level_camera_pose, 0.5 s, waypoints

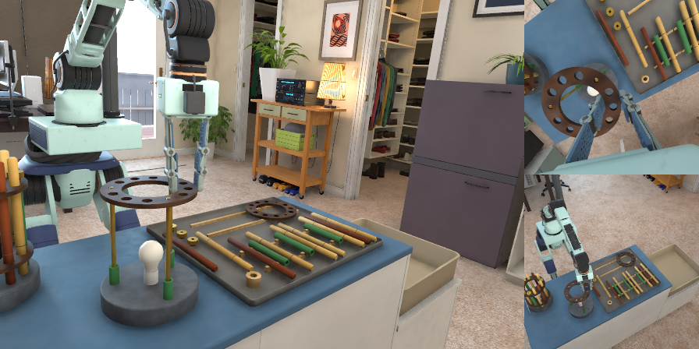R -127 196 675, 0 100 1, 89 -1 45, 33. Base. Camera 1131, 2 25 97, 100 -7 0
R468549419500600501589499545033 B500500500

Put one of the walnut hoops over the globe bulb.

R468568419501600500589499545000
